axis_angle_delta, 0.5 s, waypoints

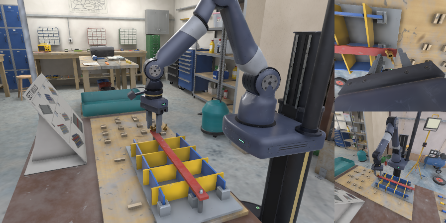R 488 -34 95, 0 0 -100, 43 -90 0, 46. Base. Camera 664 752 434, -26 -91 -32, -96 28 1

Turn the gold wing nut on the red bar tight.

position: -1.2 0.4 1.3; rotation: -0.08 -0.07 0.99 0.2
base: 0.0 0.0 0.0
